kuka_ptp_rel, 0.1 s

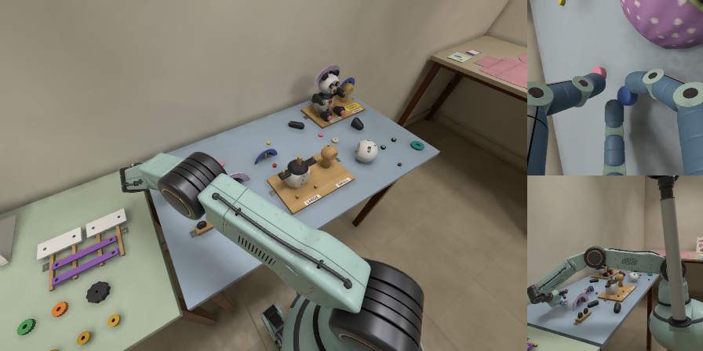R joints -27 67 53 -57 89 -47, 588 97 41, 9 -86 -51, -6 50 -86, 20, tips 0 -18 145, 17 9 146, -15 8 146. Torso joints 273. Base. Head -31 52. Camera 38 172 675, 53 -32 -79, -51 -86 0

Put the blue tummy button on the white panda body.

PTP_REL {A1 -0.11, A2 -2.13, A3 0.90, A4 0.06, A5 0.77, A6 -0.99}
GRIP(18.9)
